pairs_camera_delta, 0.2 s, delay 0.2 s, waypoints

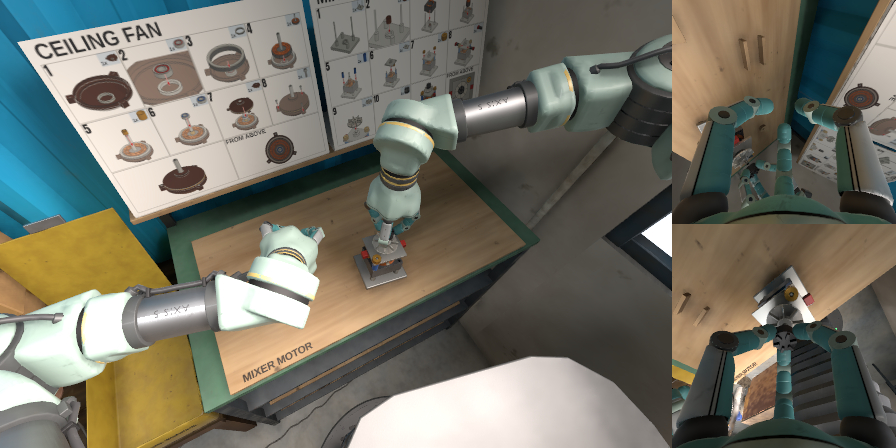R 102 14 615, 2 59 81, 67 59 -45, 22, tips 0 -18 146, 17 10 146, -17 9 146. L -81 28 578, -7 -21 97, -80 -58 -18, 30, tips 0 23 147, 20 -11 146, -20 -11 146. Base. Camera 683, -1 -58 -82

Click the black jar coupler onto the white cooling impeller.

R: position x=+1 y=+4 z=+5 rotation rx=+0.3 ry=-0.3 rz=+0.2 grip=-14 thumb thumb_x=+0 thumb_y=+10 thumb_z=-4 index index_x=-14 index_y=-8 index_z=-8 middle middle_x=+14 middle_y=-8 middle_z=-7 | L: position x=-1 y=+1 z=+0 rotation rx=-0.1 ry=+0.0 rz=+0.0 grip=-1 thumb thumb_x=+0 thumb_y=-1 thumb_z=+0 index index_x=+0 index_y=+0 index_z=+0 middle middle_x=+0 middle_y=+0 middle_z=+0 | base forward=+0 left=+0 turn_left=+0.0
